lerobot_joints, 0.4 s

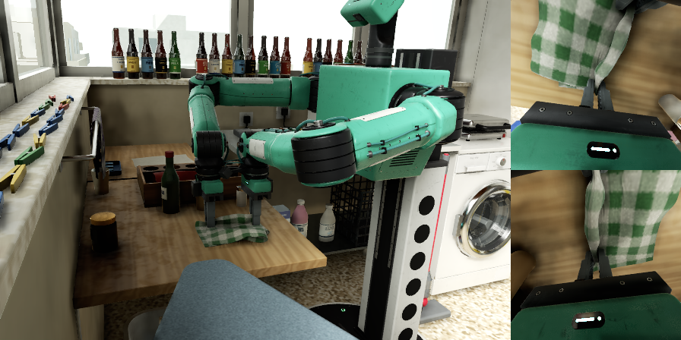R joints 91 21 -106 99 -91 71 82, 544 -15 16, 0 6 -100, 5 100 6, 11. L joints 85 20 -101 116 80 -84 95, 424 12 16, 0 5 -100, -6 -100 -5, 8. Torso joints 591. Camera 828 925 450, -38 -88 -28, -92 39 3
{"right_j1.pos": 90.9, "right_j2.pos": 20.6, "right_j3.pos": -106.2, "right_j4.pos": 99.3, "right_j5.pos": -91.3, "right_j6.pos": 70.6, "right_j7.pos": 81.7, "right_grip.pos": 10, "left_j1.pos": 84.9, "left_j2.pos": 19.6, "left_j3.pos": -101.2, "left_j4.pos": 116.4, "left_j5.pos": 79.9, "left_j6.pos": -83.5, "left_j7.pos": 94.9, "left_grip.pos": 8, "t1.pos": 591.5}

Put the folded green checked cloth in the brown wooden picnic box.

{"right_j1.pos": 93.2, "right_j2.pos": 20.3, "right_j3.pos": -104.9, "right_j4.pos": 100.0, "right_j5.pos": -89.4, "right_j6.pos": 72.9, "right_j7.pos": 82.3, "right_grip.pos": 7, "left_j1.pos": 87.5, "left_j2.pos": 20.0, "left_j3.pos": -99.6, "left_j4.pos": 117.7, "left_j5.pos": 83.0, "left_j6.pos": -84.7, "left_j7.pos": 95.1, "left_grip.pos": 2, "t1.pos": 589.8}
